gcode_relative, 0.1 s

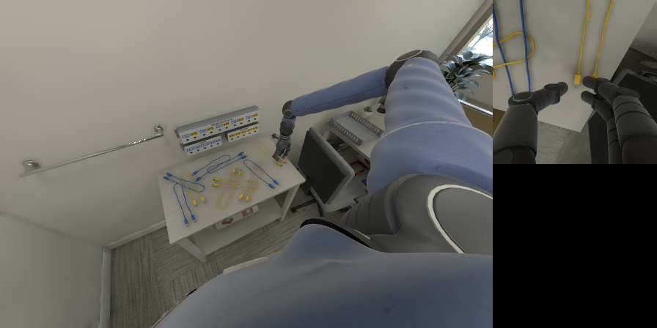R 672 -571 84, 0 1 -100, 29 -96 -1, 24, tips 0 -24 177, 15 22 178, -15 22 178. Base. Head -27 51. Camera 124 -44 917, 56 -28 -78, -45 -89 0

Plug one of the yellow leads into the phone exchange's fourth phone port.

G91 G1 X0.0 Y-1.3 Z-7.3 A0.0 B0.0 C0.0 S24.2
